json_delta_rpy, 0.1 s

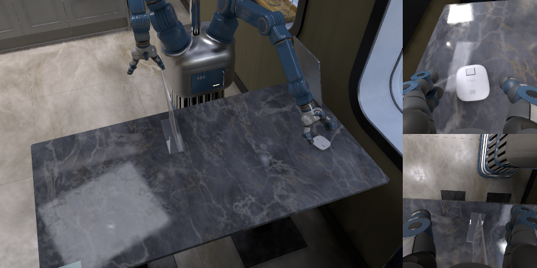R 269 -330 974, 0 0 -100, 0 100 0, 115, tips 0 -72 116, 15 70 117, -15 70 117. L 756 296 806, 63 26 -73, 24 -96 -13, 88, tips 0 56 116, 15 -56 118, -15 -55 117. Camera 1665 -567 2009, -65 23 -72, 34 94 0

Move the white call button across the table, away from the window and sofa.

{"left": {"position": {"x": 3.7, "y": 1.8, "z": -8.6}, "grip": 0.73}}
